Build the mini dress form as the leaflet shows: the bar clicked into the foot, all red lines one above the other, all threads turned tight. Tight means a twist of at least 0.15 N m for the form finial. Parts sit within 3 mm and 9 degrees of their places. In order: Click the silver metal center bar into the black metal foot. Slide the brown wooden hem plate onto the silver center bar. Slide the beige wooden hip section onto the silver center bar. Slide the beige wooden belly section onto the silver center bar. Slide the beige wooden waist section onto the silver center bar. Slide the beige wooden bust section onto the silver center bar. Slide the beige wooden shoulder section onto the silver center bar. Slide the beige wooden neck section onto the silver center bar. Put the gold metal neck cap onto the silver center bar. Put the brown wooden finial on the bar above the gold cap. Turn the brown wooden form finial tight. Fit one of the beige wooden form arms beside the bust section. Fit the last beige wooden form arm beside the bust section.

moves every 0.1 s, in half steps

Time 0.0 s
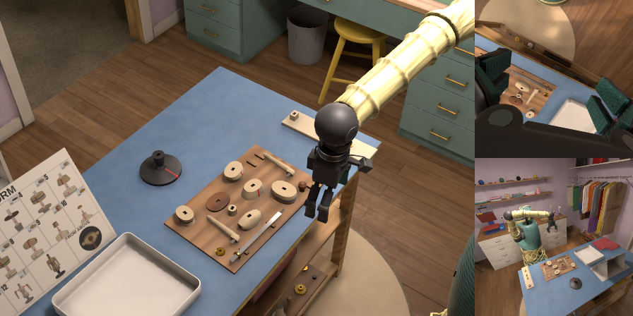C546 R545766466501600500455500411112e634692547

R502502506
R502498506
R501494504e505484479
R501488504e502476478
R500482504e500468478
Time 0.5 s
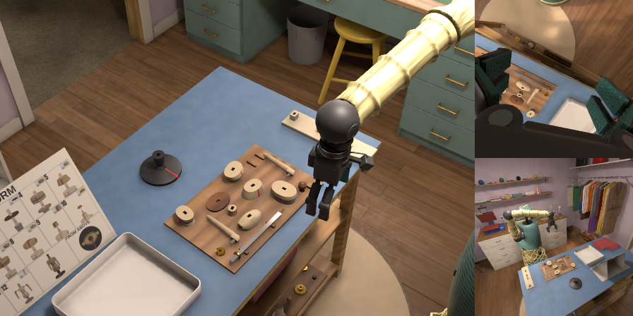C546 R546764466501600500455500411112e635690547

R499476503e500462477
R499470503e500456477
R499462503e500452477
R499456503e502448476
R497452503e503448475
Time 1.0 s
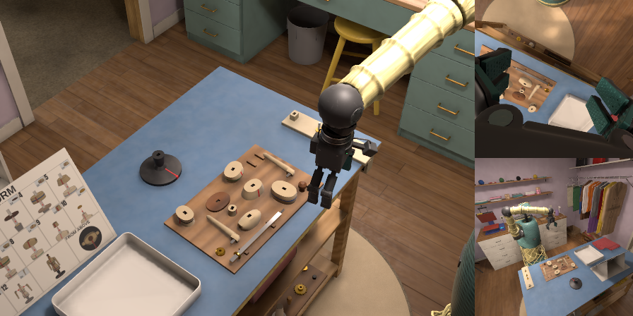C546 R546753466501600500455500411112e635681547

R497456503e503448475
R496460501e502448478
R496460501e504448477
R496464501e505450479
R496466501e508450482
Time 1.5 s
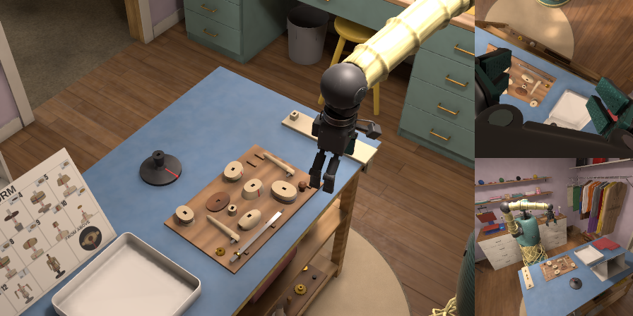C546 R546741466501600500455500411112e634670546

R496464501e511448483
R494464502e511448485
R494464502e514446486
R494460500e518444487
R494460500e519444488
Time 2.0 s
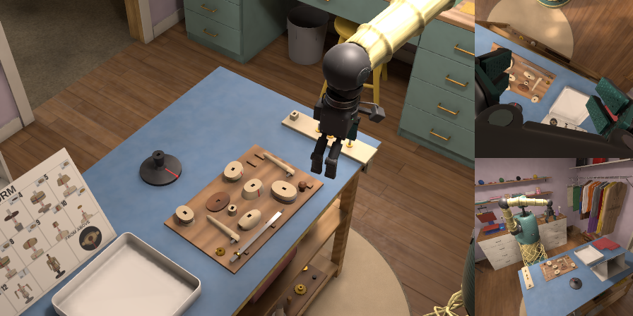C546 R546729466501600500455500411112e632659545

R494460500e522444491
R494462502e525444493
R496464501e528444494
R499464503e528444496
R500462504e528444496
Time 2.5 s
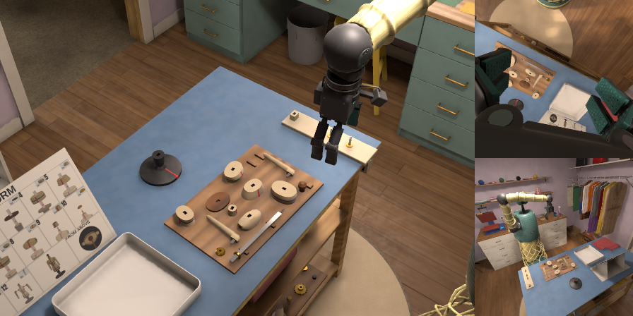C546 R545719466501600500455501411112e632648545

R500462504e528444496
R501458504e527444492
R502458506e527444492
R502460506e524444491
R500462506e520444490
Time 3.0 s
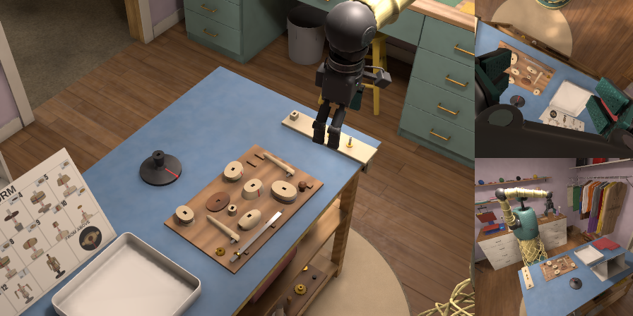C546 R545707465501600500455501411112e633636546

R500460506e519444488
R500458504e518444487
R501458504e518444485
R501458504e515444484
R500460504e515446484
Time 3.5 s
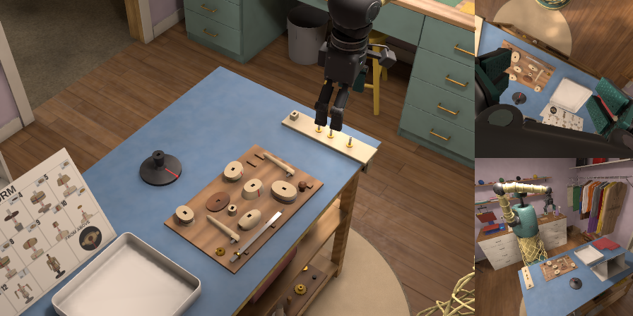C546 R546696466501600500455500411112e634625546

R500464504e513448482
R500462504e513448482
R497462503e513446482
R497462503e512446481
R497464503e512446481
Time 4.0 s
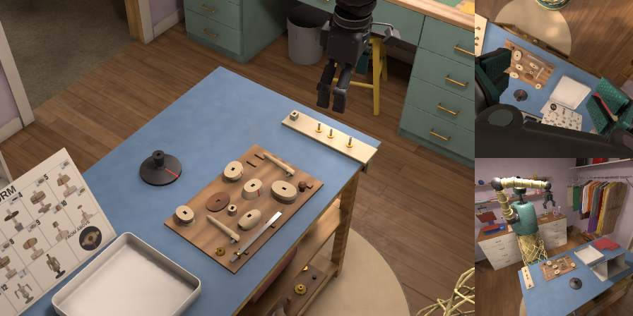C546 R546685466501600500455500411112e634614546

R497464503e513446482
R497462503e513446484
R497462503e515446484
R496464501e515446484
R496470501e516446485
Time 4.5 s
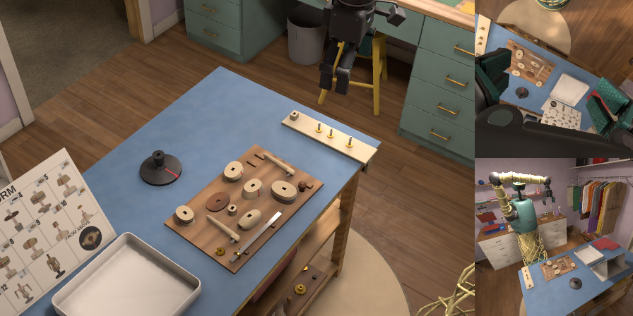C546 R546674466501600500455500411112e633603546

R496476501e517450487
R495484504e519462488
R495492504e522474490
R494498502e524480491
Re526482490
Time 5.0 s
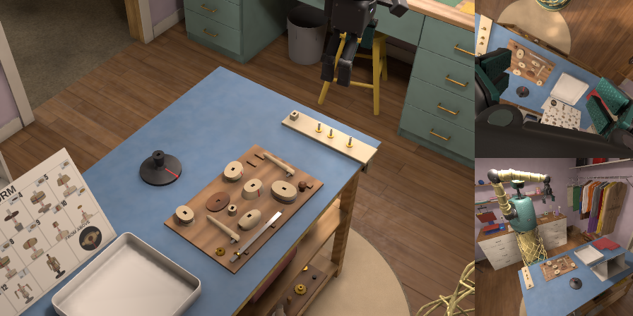C546 R546671466501600500455500411112e631598545

hold
hold
hold
B501500500
B507500500
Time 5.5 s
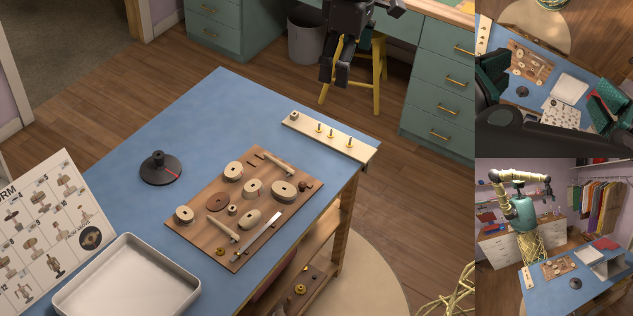C546 R545671465501600500455501411112e631598545

B519500500
B533500500
B544500501
B553500501
B558500501
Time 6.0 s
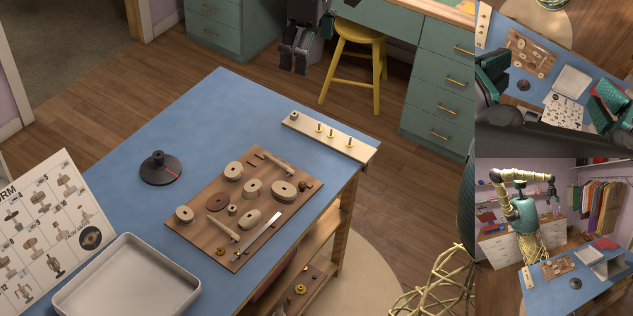C546 R525671476501600500455501411112e613598553

B560500501
B558500501
B551500501
R496502500 B542500501
B530500500
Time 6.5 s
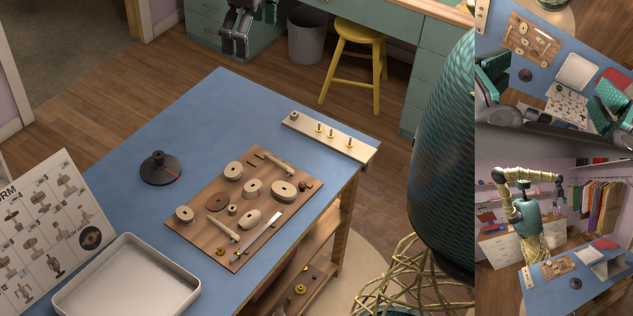C546 R501671488501600500455500411112e588598566

B518500502
B506500506
B501500518
B499500534
R492504496 B499500548
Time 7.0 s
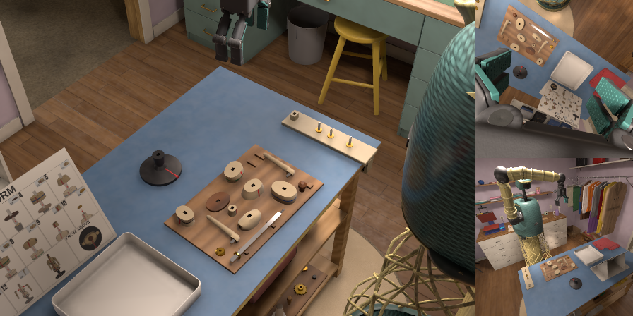C546 R499671479501600500462500407112e578598565

B499500559
B499500566
R498500498 B499500568
B499500564
B500500555
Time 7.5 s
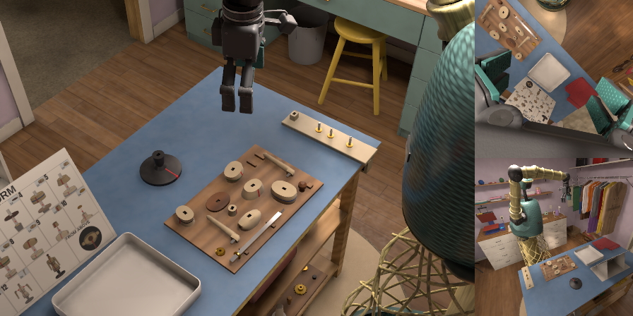C546 R500671446501600500485501401112e557598549

B500500542
B500500526
B500500510
R498500504
hold
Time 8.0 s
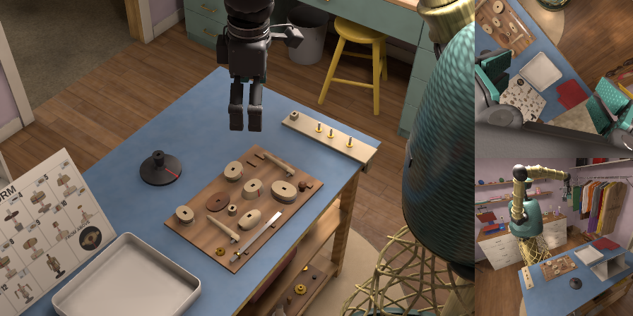C546 R502671438501600500492501400112e551598543

hold
hold
hold
R498502500
hold
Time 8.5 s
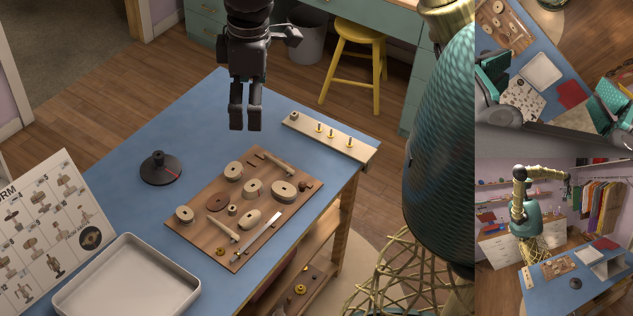C546 R502671438501600500492500400112e551598543

hold
hold
R496504500 E496502
E476512
E445526
E414541
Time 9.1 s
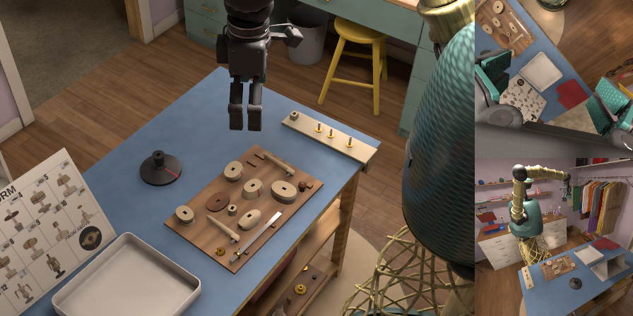C546 R502671439501600500492500400112e551598543

E396549
E399548
E423537
hold
hold
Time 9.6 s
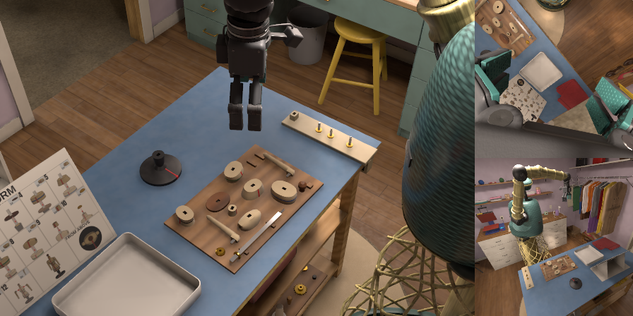C546 R502671439501600500492500400112e551598543

hold
hold
hold
hold
hold
R498516504499506498460
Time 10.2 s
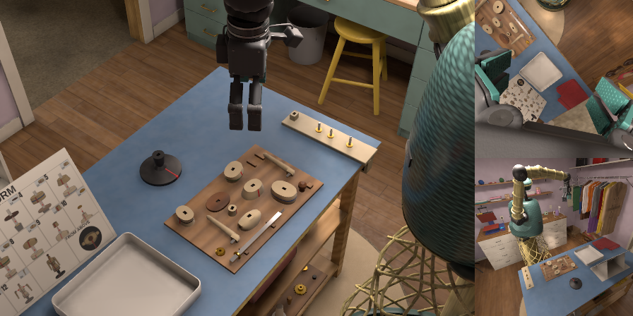C546 R502671439501600500491500400112e551598543

R497532511498512497460
R498550520496518493460
R500566526495524489473e521494530
R501578532494530487500e517498534
R500586535493534488500e518498536
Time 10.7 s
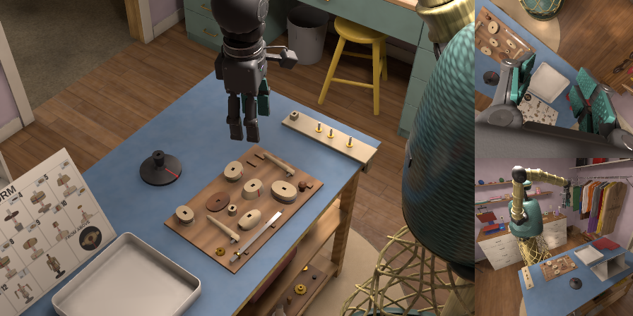C546 R503688445509600496469498405062e549600548

R502588534493536488500e518496536
R503588536493534488500
R502590537492534486500
R500590535492536486500e515502535
R500590535491536489500e515502535
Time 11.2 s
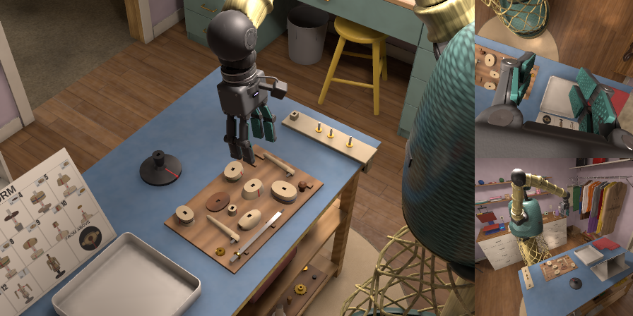C546 R504712455517597484439498421062e545605556

R502590537491534489500e515502535
R503588536489534490500e513502537
R500588535490534492500e513504537
R500590535489534493500
R500590535488534491500
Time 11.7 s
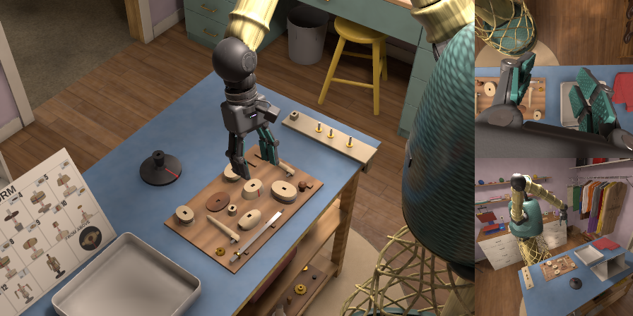C546 R505735465518593469417497444062e539612565

R502590537487536494500
R502590537487536494500e508510535
R500588535487534494500e504516537
R500588535488534496500e501516532
R500590535486534497500e500518531
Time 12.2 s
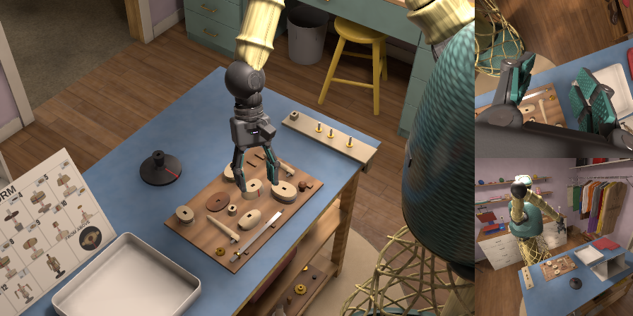C546 R507759474510588453403498475062e533623575

R500590535486534500500e496522528
R502590537486536500500
R502590537487536498500
R500590538487534501500
R500590535487534501500
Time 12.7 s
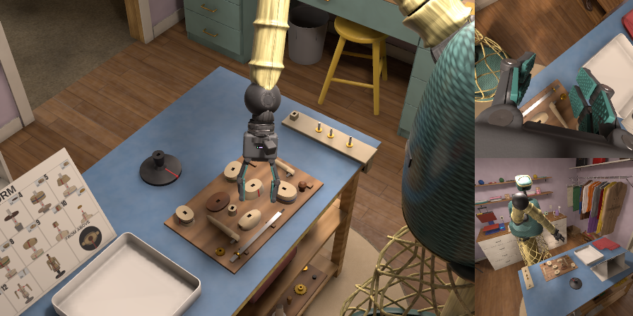C546 R508783484494580441400498508062e525641587

R500590535485536502500
R502592537486536504500e488580552
R503592538487534506500
R500590535487534506500
R500592535486534504500
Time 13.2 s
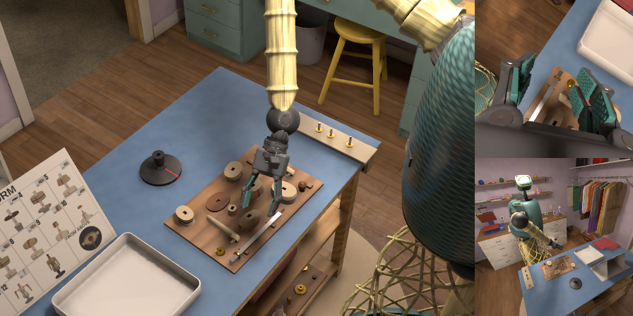C546 R508807494471572437408498540062e521670603

R502590537486534504500e522622566
R502582534487532506500
R501570528490528506500
R500554519493520504500
R500536512495512503500
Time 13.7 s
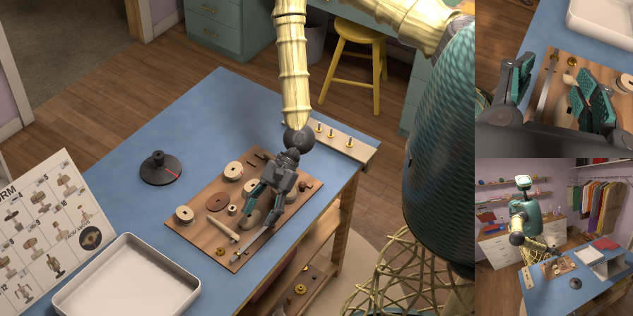C546 R509824501453565440421500561062e527700617

R499520506498506501500
hold
hold
R497504499
hold
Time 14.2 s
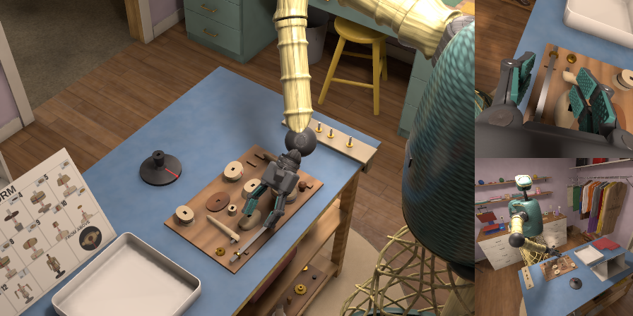C546 R509826502452564440422500563062e528703619

R496506500
R494508499
hold
hold
hold
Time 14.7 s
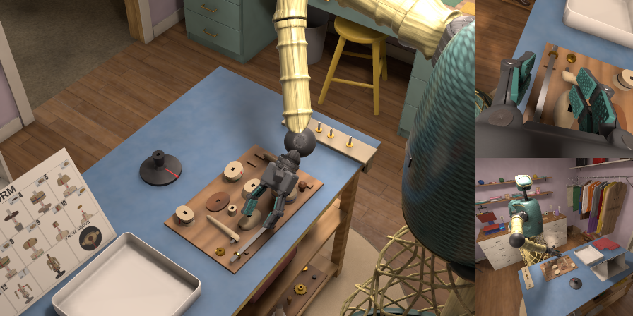C546 R509826502452564440422500562062e528703618

R499518498500502500464
R502536496499504498500
R501548494
R499550494500502500500e496542493
R496548493e492534491
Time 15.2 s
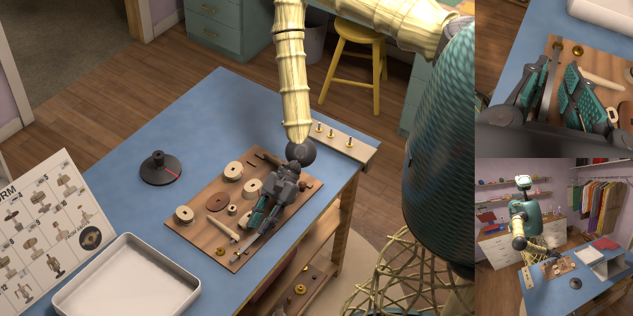C546 R509836501451564441423500564026e526712617

R494540494e496528493
R494532494e499520498
R497524495e502516499
R496512498e503504501
R496510500e504500502
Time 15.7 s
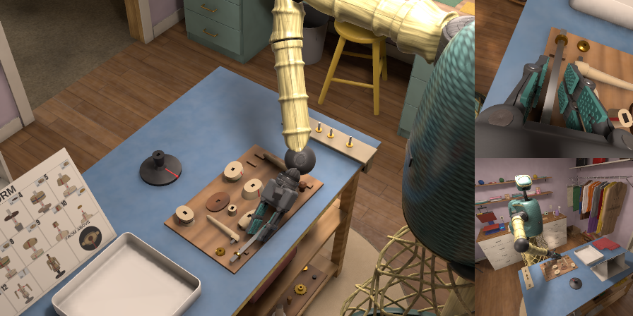C546 R509840500451564441423500564026e524717615

R496510500500500500500e504500502
hold
hold
R497510499501500502474
hold
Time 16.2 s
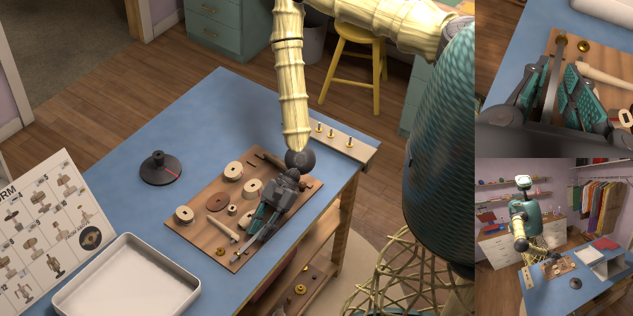C546 R509840499451564441423501564018e525717615

hold
hold
R494510501
Re519508519
Re539528532
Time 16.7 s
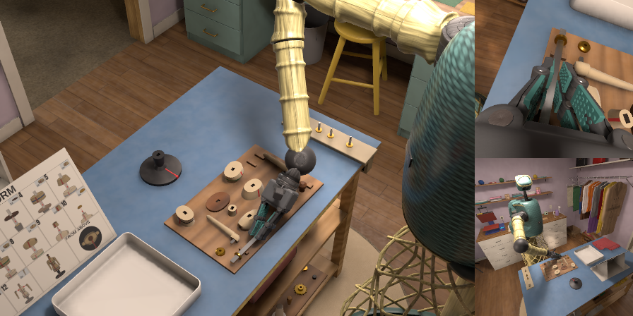C546 R509841499451564441423500564011e526719616

Re549534541
Re550534539
Re551534537
Re554534537
Re553536533
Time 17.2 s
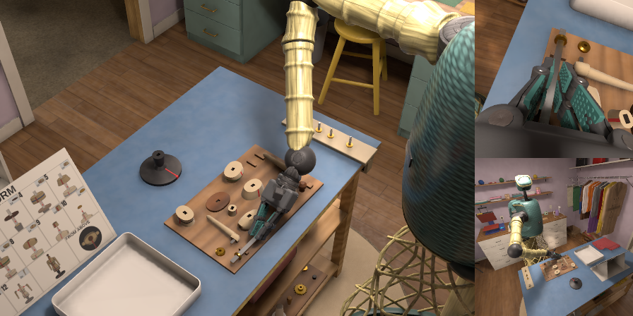C546 R509840499451564441423500564011e537728625

Re552534531
Re551532530
Re552534527
Re551532525
Re550532523
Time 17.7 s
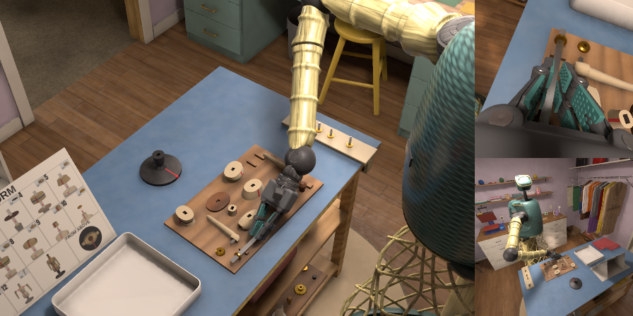C546 R509840499451564441423500564011e547736630

Re550530523
R497510502502502499500e551532522
Re552532520
Re550532516
Re551530518
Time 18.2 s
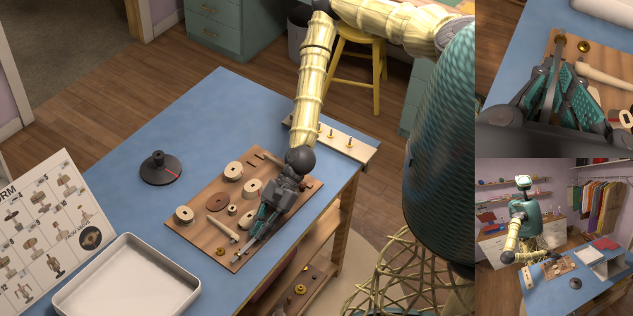C546 R508840499451564441423500564011e556744633

Re551530518
Re550528516
Re550530512
R497498502
R497480502
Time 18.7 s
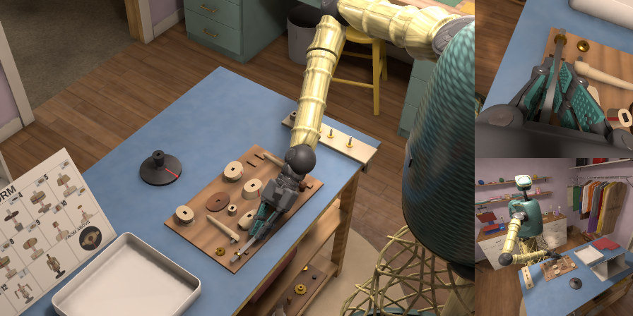C546 R508840500450564442424500565011e564750635

R493456504502496499500
R490442506505492497500
R480450513511488495500e486426516
R473466517516482492500e477422509
R468478520518478491500e468416501
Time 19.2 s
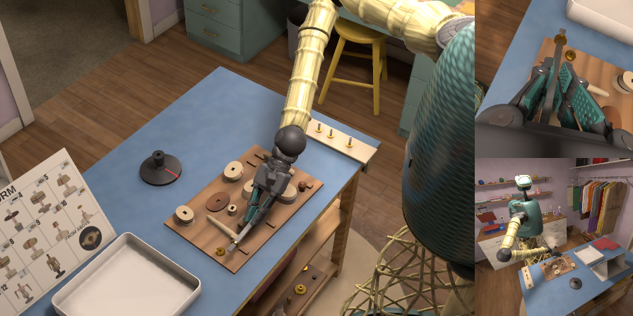C546 R504827503459571443417497556011e557734637

R464482525520476490500e465412496
R462484526521476489500e465412493
R464486525521476489500e468418489
R465486524521476489500e466418483
R464486525523476491500
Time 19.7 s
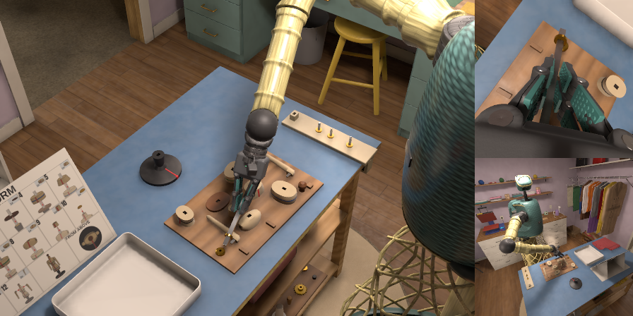C546 R496823510477584450407496536011e543712631

R460484527523476491500
R457484529525474491500
R456484532528472492500e467412462
R457482533526472493500e480432468
R457484534527474495500e486440473
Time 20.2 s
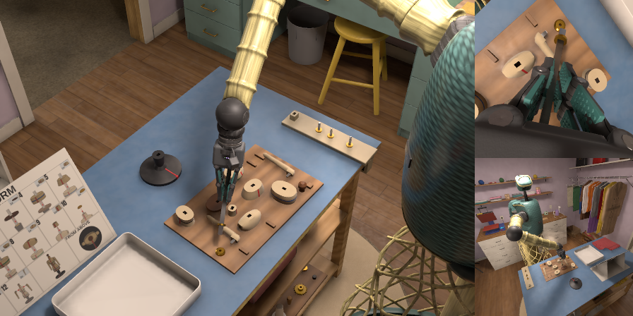C546 R485818518493594467401496511011e529689618

R457484534527474498500e486444473
R453482531528472499500e486444473
R455482530528472499500
R456484532527472502500
R454482533528474504500
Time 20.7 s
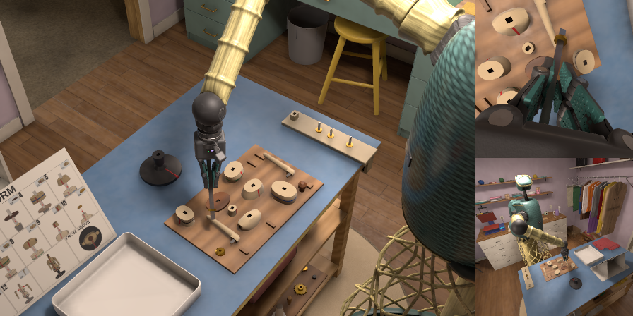C546 R475813526498599489401496485011e522680608

R456482532528474504500
R453482531528472506500
R455482530526472508500
R453482531524472509500
R453482531525472510500
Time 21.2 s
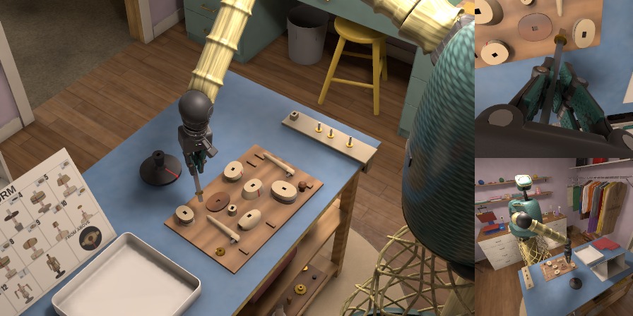C546 R463808534491599511409496459011e517672598

R455482530526474512500
R455480530525474513500
R455480530523472514500
R453482531523472514500
R453482531521474515500
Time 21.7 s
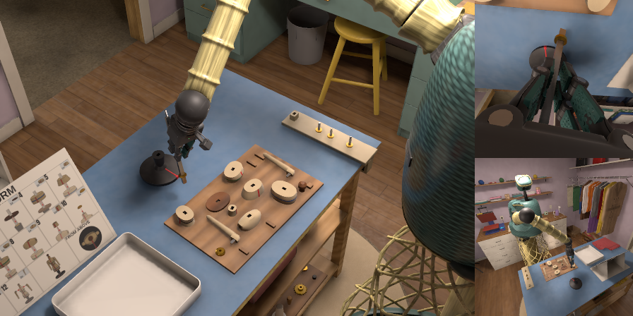C546 R452803543474593527423496437011e514665591

R455482530522474517500
R456482527520472518500
R456482527520472518500
R457482526519474516500e522472512
R464486525516478514500e524476516
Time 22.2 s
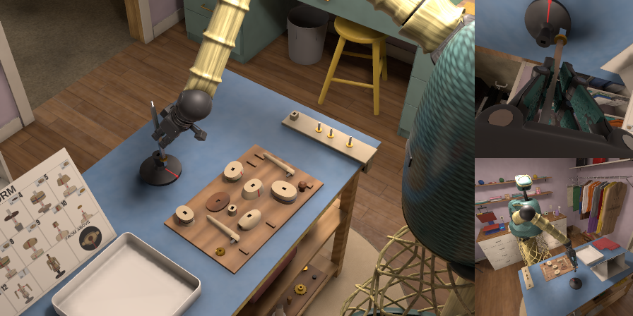C546 R441798550453582533441498420011e514661588

R469490519512482512500e523478519
R480492513510488508500e521476515
R488496507506494506500
hold
hold
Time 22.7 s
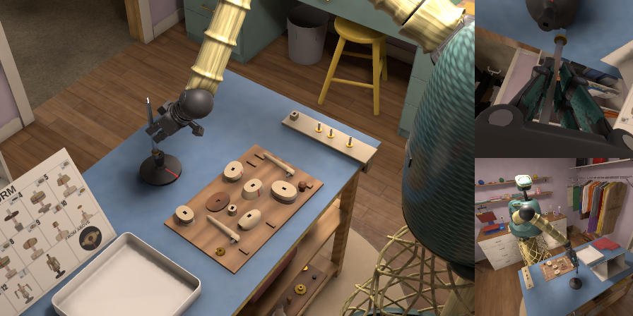C546 R438796553446577533447500415011e515660589

R497504502
R496506512
R497508525
R499510536
R499510540
